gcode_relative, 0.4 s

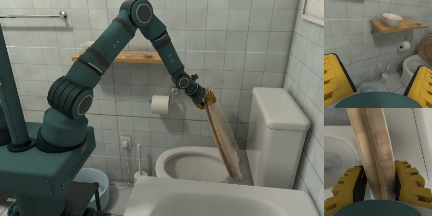R 481 -625 827, 39 -62 -68, -12 -77 63, 38. L 336 351 1085, 83 -52 -21, -53 -85 0, 87. Camera -685 -594 1327, 90 14 -42, 15 -99 -1

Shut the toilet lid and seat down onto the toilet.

T1 G91 G1 X-0.5 Y78.0 Z-48.8 A-4.3 B2.1 C3.4 S35.3
